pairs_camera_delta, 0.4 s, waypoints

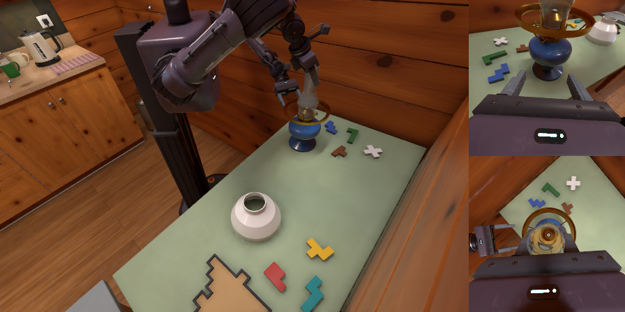R 289 -284 827, 54 53 66, 18 69 -70, 47. L 276 -251 1067, 26 89 -37, -97 25 -9, 80. Base. Camera 1501, -11 -69 -71

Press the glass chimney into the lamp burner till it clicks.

R: position x=+4 y=+10 z=+11 rotation rx=+0.1 ry=+0.0 rz=+0.0 grip=-10 | L: position x=+1 y=+0 z=+0 rotation rx=+0.0 ry=-0.1 rz=+0.1 | base forward=+0 left=+0 turn_left=+0.0
